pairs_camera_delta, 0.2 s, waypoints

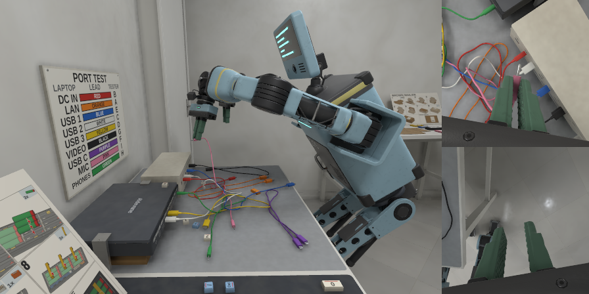R 29 -141 1315, 0 97 23, -33 -22 92, 23. L -89 -39 933, -23 97 0, -68 -16 72, 8. Base. Camera 398, -3 -97 -25

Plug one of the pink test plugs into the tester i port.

R: position x=+0 y=+0 z=+1 | L: position x=+2 y=+8 z=+51 rotation rx=+0.7 ry=+8.7 rz=+2.3 grip=-8 | base forward=+0 left=+0 turn_left=+0.0
